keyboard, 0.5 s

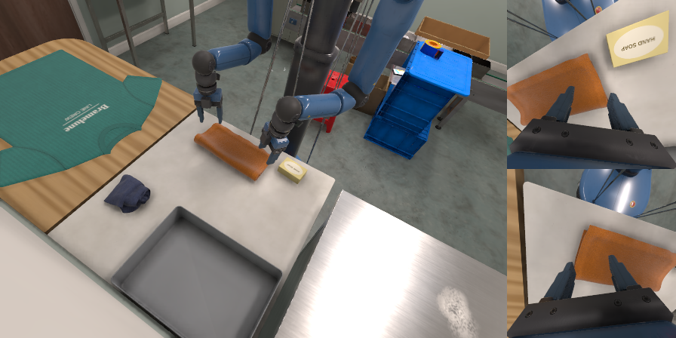R -85 710 757, 10 99 -10, 99 -11 -8, 62. L 130 709 602, -13 99 6, 39 11 -91, 62. Base. Camera 800, 9 80 59, 99 -11 0

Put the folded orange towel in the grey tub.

R> a9 s11 k1 e25 l3 z8 L> a7 r1 s13 i3 q26 j2 z8
